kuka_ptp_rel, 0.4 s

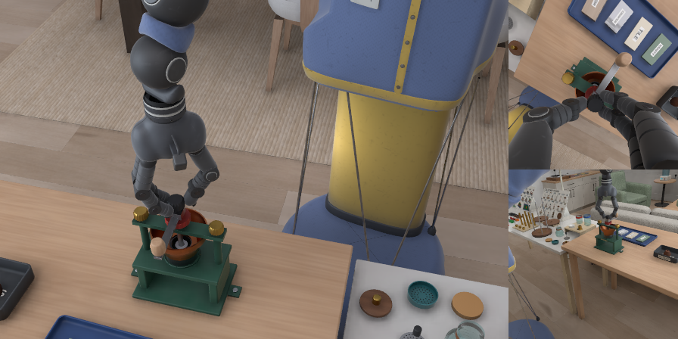R joints 129 32 -128 109 -65 26 -147, 737 -186 222, -1 0 -100, 64 -77 -1, 18, tips 0 -21 176, 15 20 178, -15 20 177. Torso joints 581. Camera 1332 227 925, -68 -31 -67, -41 91 0

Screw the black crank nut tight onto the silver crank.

PTP_REL {A1 -2.45, A2 1.13, A3 3.80, A4 -0.55, A5 -3.60, A6 -1.51, A7 38.73}
GRIP(3.6)
